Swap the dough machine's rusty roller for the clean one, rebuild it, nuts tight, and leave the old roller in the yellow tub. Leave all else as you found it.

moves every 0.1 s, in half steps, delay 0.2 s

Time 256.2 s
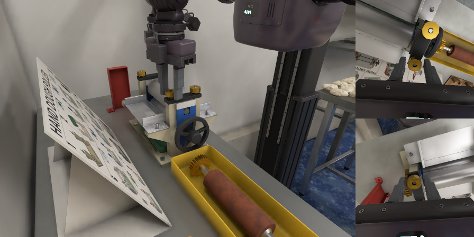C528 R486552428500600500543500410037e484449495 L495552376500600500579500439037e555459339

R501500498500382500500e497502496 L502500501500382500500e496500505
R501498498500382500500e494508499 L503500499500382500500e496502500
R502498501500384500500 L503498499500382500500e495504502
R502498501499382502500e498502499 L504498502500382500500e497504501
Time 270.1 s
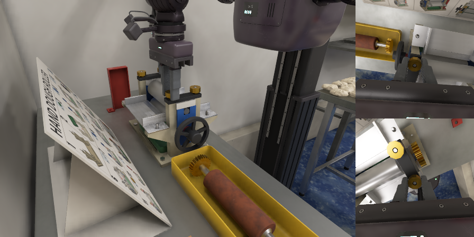C528 R486552428500600500489500599026e485446495 L494552376500600499445500583026e555463338

R502500501500610500500 L504498502501610498500
R502500501500610500500 L504498502501610498500e497476516
R502500501500610500500 L504498502500610500500
R502500501501610498500 L503498499500610500500
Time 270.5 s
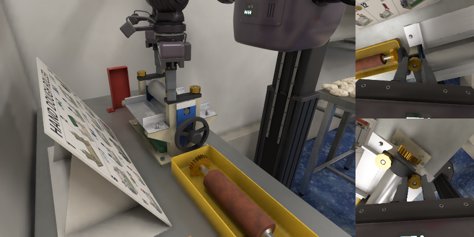C528 R486552428500600500543500590026e483449496 L494552376500600500497500600026e555460339

R502500501501610498500e491516500 L503498499500610500500e498476519
R502500501500610500500 L503498499500608500500
R502500501500610500500 L503498499498608499500
R504500502501612498500 L503498499498610499500e498476523
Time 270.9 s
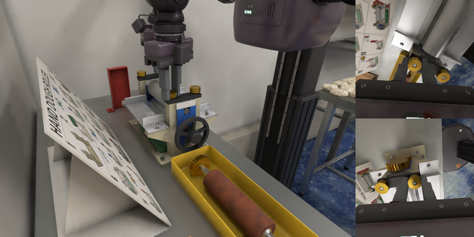C528 R486552428500600500596500529026e481453497 L495552376500600500573500569026e556454342

R504500502501610498500 L503498499500610500500
R504500502501610498500e494514499 L503498499500610500500e496490514
R504500502501610498500 L501498498498610499500e494496508
R504500502501610498500e496510500 L501498498498610499500e493502506
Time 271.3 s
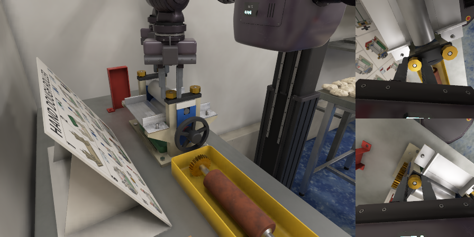C528 R486552428500600500585500448026e479458498 L495552376500600500600500493026e556449346

R504500500499610497500e501498498 L501498498498610499500e493504501
R504500500498610499500 L500498500498610499500
R504500500500610500500e496510500 L500498500498608499500e495500506
R504500500500610500500e502496496 L500498500500610500500
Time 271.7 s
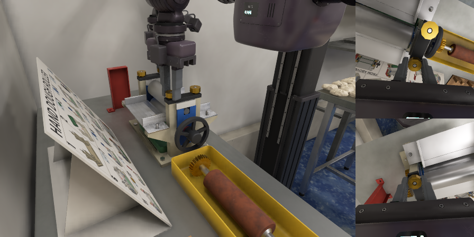C528 R486552428500600500518500402026e479459498 L495552376500600500561500421026e556448346

R504500500500610500500e502494496 L500498500500610500500e493506501
R504500500500610500500 L500498500500610500500e492508498
R504500500498610499500e498502499 L500498500500610500500e493506501
R503500499498610499500e503494499 L499498502500610500500
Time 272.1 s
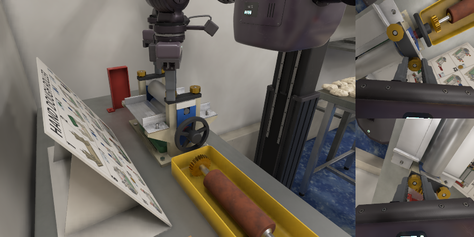C528 R486552428500600500439500421026e479459498 L495553376500600500483500401026e556448347

R503500499500610500500 L499498502500610500500e495500506
R503500499500606500500 L499498502500606500500e494508499
R503500499500582500500e496506498 L501498503500580500500e495510497
R503498499500556500500e504490495 L501498503500556500500
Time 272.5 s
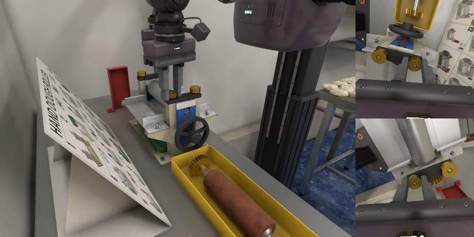C528 R486552428500600500400500492026e479459498 L495553376500600500416500446026e556447347

R503498499500544500500 L501498503500544500500
R503500499500540500500e499500493 L501498503500542500500
R503500499500540500500 L501498503500542500500e492508498
R503500499498542499500 L501498503500542500500
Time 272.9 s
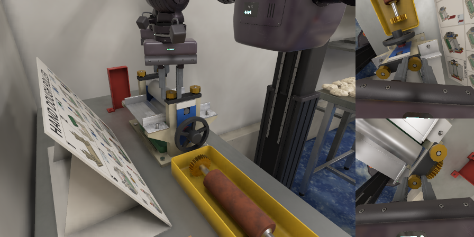C528 R486552428500600500409500541026e479458498 L495553376500600500400500493026e556447347

R503500499498544499500 L501498503500542500500
R503500499500540500500 L501498503500540500500
R503500499500526500500 L502498501500528500500
L502498501
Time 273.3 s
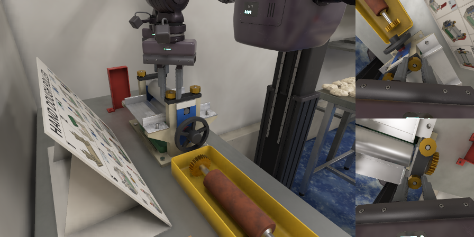C528 R486552428500600500424500566026e478459498 L495553376500600500403500522026e556447347

hold
hold
R503498499500514500500
R503498499500524500500
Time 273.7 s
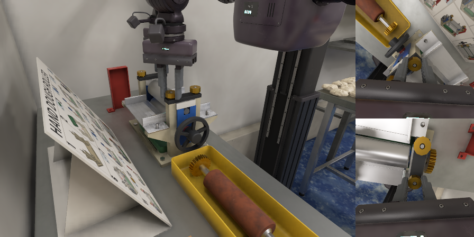C528 R486552428500600500431500572026e478460498 L495553376500600499405500532026e556447348

R503498499498528499500
R503498499498528499500e500500500
R504500502500520500500
hold
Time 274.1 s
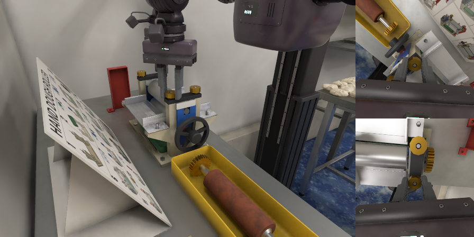C528 R486552428500600500440500580026e478461498 L495553376500600499405500533026e556447348

hold
R504498500500502500516 L502498501500502500516
L502496501
hold
R502496501
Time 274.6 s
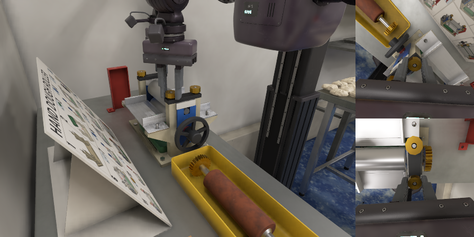C528 R486552428500600500446500584026e478460498 L495553376500600499406500533026e556446348

hold
R502498501
hold
hold
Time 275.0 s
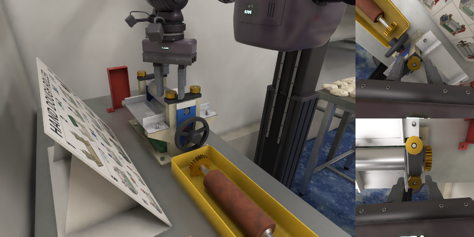C528 R486552428500600500446500584042e478460498 L494552376500600500406500534042e556446348

hold
R502490501 L504490502
R502482501 L504480502
R504474502 L502472501
R503468499e511476501 L504468500
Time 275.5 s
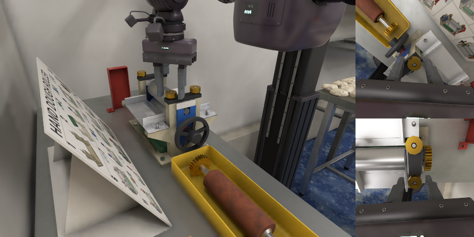C528 R486551428500600500447500585042e478460498 L495552376500600500406501534042e556446348

R497462496500498500500e519464498 L509462504500492500500
R488462492500492500500e516468494 L520460509500482500500
R468468483500480500500 L535468519500460500500
R453478473500470500500 L550480526500438500500
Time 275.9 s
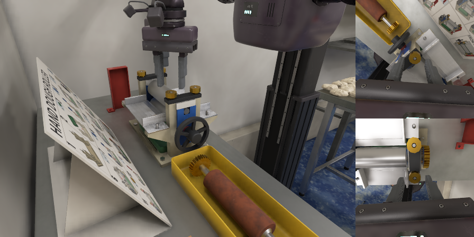C528 R485545428500600500446500584042e481455499 L495545377500600499405500531042e559443349

R447494471500466500500 L553494527500430500500
R451506473500470500500 L550504526500434500500
R466514482500480500500 L537514520500454500500
R485518491500490500500 L524520511500478500500
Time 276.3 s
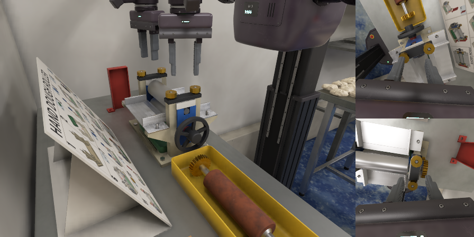C528 R476540423500600499430501572042e482452495 L504540382500600499400500491042e564443344

L513514506500492500500
R502502501
R504498502499500502500
hold
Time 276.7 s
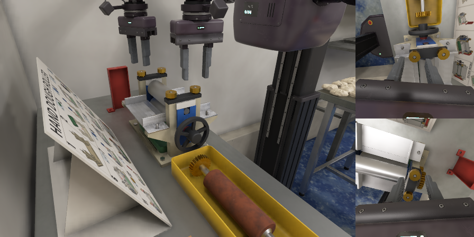C528 R471544420501600500424501565042e481453491 L510544384500600499405500469042e565445342

R502502501 L502500501
R502512501500492500500e501500489 L502512501500494500500
R502522501502486501500 L503524499500490500500
R502528501 L503530499
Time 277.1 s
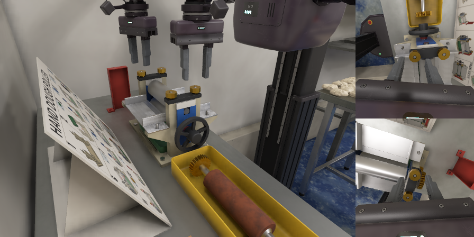C528 R471544420500600499424501564042e481453492 L510544384500600499405500469042e565445342

R502530501 L502530501
R502522501 L502524501
R504514502500500500465 L502514501500500500466
R504506502 L504506502
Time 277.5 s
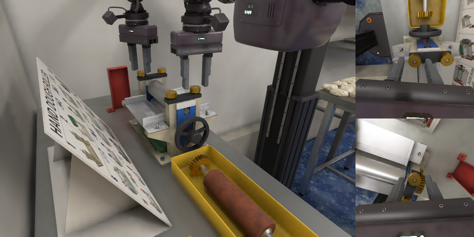C528 R471550420500600500420500560042e480455490 L510550384500600500406500465042e562448341

R504502502 L504504502
hold
R502500501
hold
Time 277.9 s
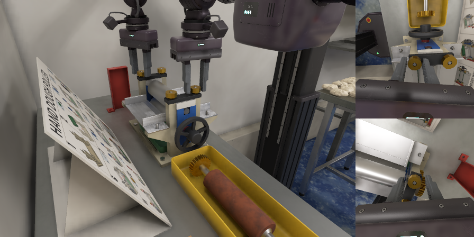C528 R471552420500600500420500560042e479456489 L510552384500600500406500465026e561450341

hold
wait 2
R502500501499514502500 L502500501500512500500
R502500501499526502500 L502500501500526500500
R502500501500534500500 L502500501500534500500
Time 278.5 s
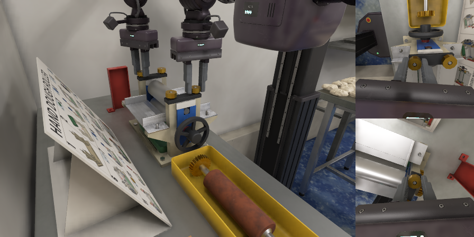C528 R471552420500600500420500560026e479456489 L510552384500600500406500465026e561450341

R502500501500534500500 L503500499500534500500
R502500501500522500500 L502500501500524500500
hold
hold
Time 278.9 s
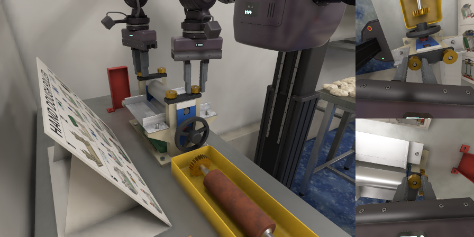C528 R471552420500600500433500574026e479458490 L510552384500600500401500484026e561449341

R502500501500520500500e500500496
R502500501500536500500
R502500501500540500500
R502500501500538500500
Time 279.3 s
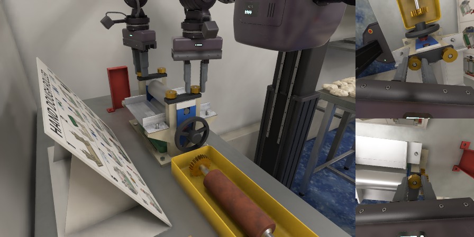C528 R471552420500600500438500579026e479458490 L510552384500600499401500487026e561449342

R500500500500526500500
hold
hold
R502498501500504500515 L502498501500502500516
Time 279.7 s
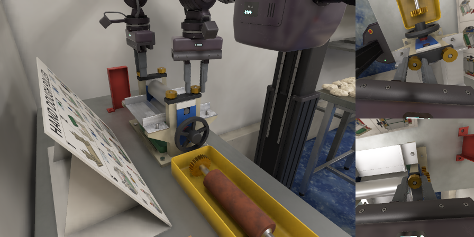C528 R471552420500600500458500591027e478459490 L510552384500600499401500487026e561448342

hold
hold
hold
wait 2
R502498501
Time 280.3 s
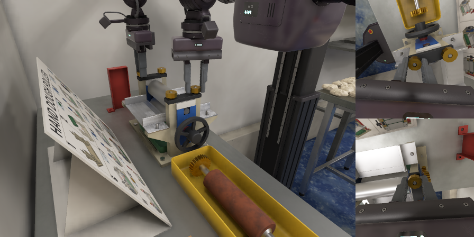C528 R471552420500600500459500591035e478459490 L510552384500600499401500487026e561448342

hold
hold
R502490501 L503490499
R504482502 L503482499
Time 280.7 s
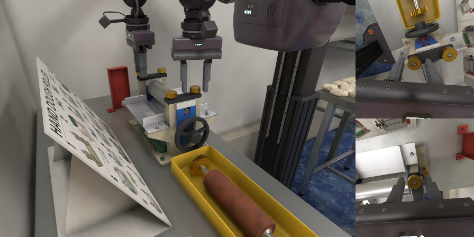C528 R471552420500600500460500592042e478459490 L509552384500600500401500488042e561448342

R504474500 L504474502
R503470504500498500513 L504470502500500500503
R494464513500488500500e510480511 L507466499
R481462526499472502540e514476522 L511462494500500500513
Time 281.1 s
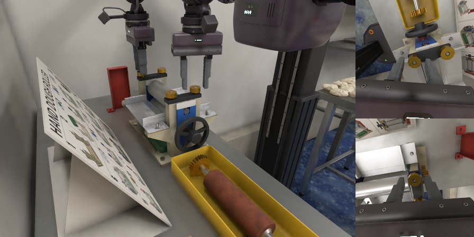C528 R471549420500600500460500592042e479458491 L510549384500600500401500488042e563447342

R466476548500444500540e512482536 L521456488e536480495
R452494568500418500529e509490546 L531452481500500500518e547478489
R446506572500404500500e509494546 L542452476500498500500e554484483
R447510570500400500500e509496537 L547456471e560490480
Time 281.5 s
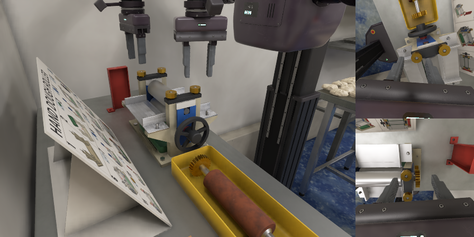C528 R466542426500600500440500580075e481453497 L512540382500600500401500488050e569443341

R451510567502398501500e509496533 L548458468500498500500
R451510567501398503500 L548460468501496498500
R448512568499404502500e502516534 L545464470
R450516569500414500500e498526532 L540470477
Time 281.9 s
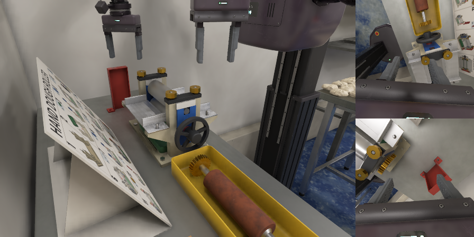C528 R454544442501600500402501517089e484452507 L521530376500600500401500487060e583440337

R465524552502440501500e492528521 L529478485
R479526530502466501500 L520484490
R492516512 L511492492
R502504501499496502500 L506498496500498500500
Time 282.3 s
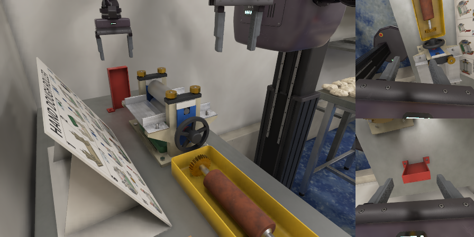C528 R444548455500600500409500458089e484457515 L529524371500600500401500486060e594441334

hold
hold
R502498501
hold
